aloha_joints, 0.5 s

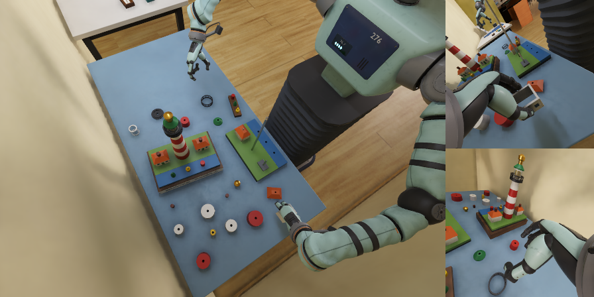R joints 36 85 -47 106 115 -39 18, 459 -301 203, -13 42 -90, 95 30 0, 41, tips 12 3 98, 12 76 99, 5 36 62. L joints 43 52 -41 66 136 -100 -43, 456 301 93, -25 0 -97, -5 100 1, 35, tips 13 -14 105, 18 -62 105, 3 -62 105. Torso joints 295. Base. Camera 712 222 819, -24 -31 -92, -85 52 5
[0.754, 0.915, -0.723, 1.154, 2.369, -1.751, -0.751, 0.43, 0.013, -0.014, 0.105, 0.018, -0.062, 0.105, 0.003, -0.062, 0.105, 0.629, 1.481, -0.816, 1.850, 2.011, -0.678, 0.307, 0.50, 0.012, 0.003, 0.098, 0.012, 0.076, 0.099, 0.005, 0.036, 0.062, 0.295, 0.000, 0.000, 0.000]

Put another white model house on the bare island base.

[0.600, 1.015, -0.680, 1.538, 2.119, -1.310, -0.387, 0.25, 0.015, -0.032, 0.101, 0.018, -0.050, 0.103, 0.003, -0.056, 0.103, 0.629, 1.480, -0.817, 1.849, 2.010, -0.679, 0.308, 0.51, 0.012, 0.003, 0.098, 0.012, 0.076, 0.099, 0.005, 0.036, 0.062, 0.295, 0.000, 0.000, 0.000]
